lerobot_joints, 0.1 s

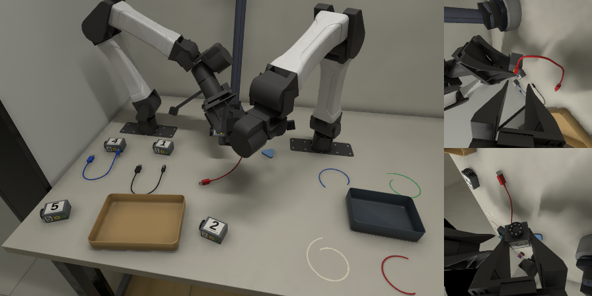R joints 90 -22 140 23 118 -36, 164 -28 101, 47 56 -68, -72 -21 -67, 40. L joints 35 13 100 71 33 -34, 218 34 139, -50 -67 -55, 68 8 -73, 36. Camera 803 100 565, -76 -14 -63, -17 99 0
{"right_j1.pos": 89.6, "right_j2.pos": -22.1, "right_j3.pos": 140.0, "right_j4.pos": 22.7, "right_j5.pos": 117.9, "right_j6.pos": -35.9, "right_grip.pos": 53, "left_j1.pos": 34.6, "left_j2.pos": 12.8, "left_j3.pos": 99.5, "left_j4.pos": 70.9, "left_j5.pos": 33.2, "left_j6.pos": -33.5, "left_grip.pos": 48}

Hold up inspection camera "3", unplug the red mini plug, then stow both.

{"right_j1.pos": 89.6, "right_j2.pos": -22.1, "right_j3.pos": 140.0, "right_j4.pos": 22.7, "right_j5.pos": 117.9, "right_j6.pos": -35.9, "right_grip.pos": 40, "left_j1.pos": 36.0, "left_j2.pos": 12.8, "left_j3.pos": 101.9, "left_j4.pos": 68.2, "left_j5.pos": 32.1, "left_j6.pos": -32.7, "left_grip.pos": 48}
